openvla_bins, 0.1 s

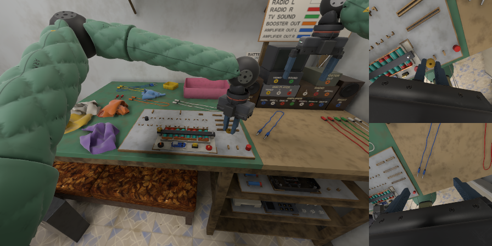R 435 -170 492, 0 82 57, 98 11 -17, 110. L 172 22 519, 0 82 58, 70 41 -58, 22. Base. Camera 1232, 0 -82 -57

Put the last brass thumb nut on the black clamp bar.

128 128 128 128 128 128 255 124 127 130 128 97 106 0 128 128 128
